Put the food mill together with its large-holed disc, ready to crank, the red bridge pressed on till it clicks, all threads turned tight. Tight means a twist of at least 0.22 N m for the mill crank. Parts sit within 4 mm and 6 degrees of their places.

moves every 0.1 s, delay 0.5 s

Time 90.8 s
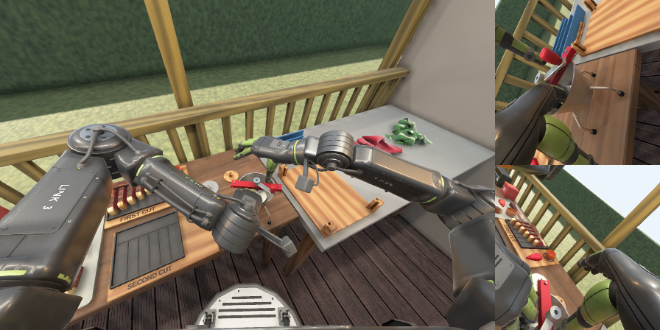C546 R503592332463590521421457544096t515488623i521604625m504607625r487607622l473603603e610576288 L498619309479597512462503407096t515512623i521394624m504394625r487394621l472396602e430557311

R515500517
R514499528
R501499535
R485499535
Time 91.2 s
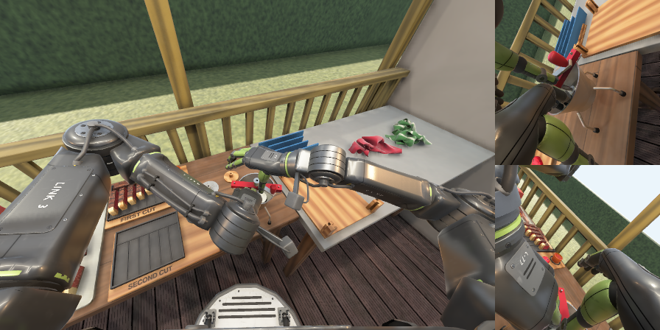C546 R498596326463590521421457544096t515488623i521604625m504607625r487607622l473603603e607581289 L497616308479597512462503407096t515512623i521398626m504394625r487394621l472396602e430555311

R471498524
R466498509
R472498499
R483497494500501500500
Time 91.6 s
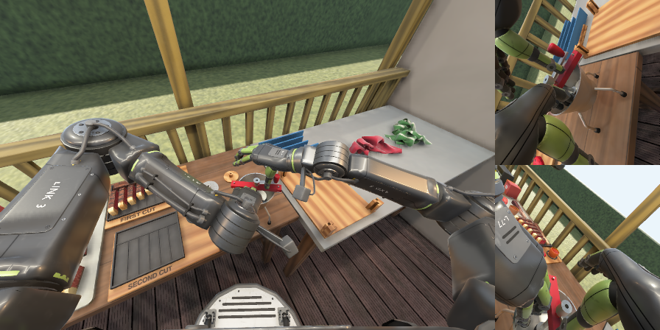C546 R503598333463590521421457544096t515488623i521604625m504607625r487607622l473603603e610578287 L497615308479597512462504407096t515512623i521396625m504394625r487394621l472396602e430554311

R492490494 L500500499
R496483494500500500500 L500502500
R492487483 L501506501
R487497472 L501509502
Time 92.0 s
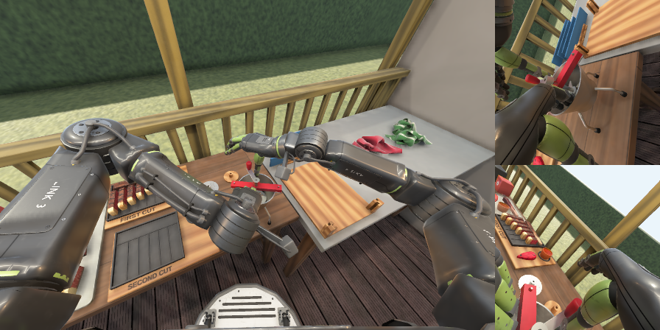C546 R493598343463590520421457544096t515488623i521604625m504607625r487607622l472603603e600579295 L497615308479597512462503407096t515512623i521396625m504394625r487394621l472396602e430554311

R490508477 L501508502
R496514492 L500506501
R500511504 L500503501
R502504512
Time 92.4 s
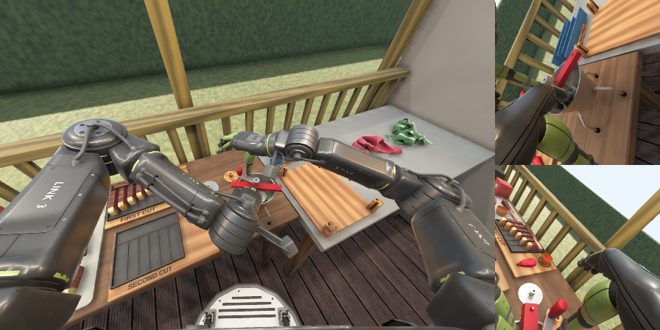C546 R489594342463590521421457544096t515488623i521604625m504607625r487607622l472603603e596579298 L497615308479597512462503407096t515512623i521396625m504394625r487394621l472396602e430555311

R510500519
R521499523 L500499499
R533498515
R540499501t497500500
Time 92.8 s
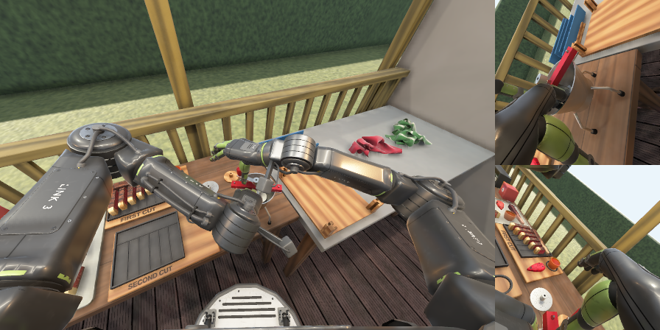C546 R485596334463591521421458544096t515488623i521604625m504607625r487607622l472603603e595582298 L498619309479597512462503407096t515512623i521396625m504394625r487394621l472396602e430557311

R533499483
R522499473t498498499
R509499474t500499500 Li501498499
R502498482t501499500 Li501497499
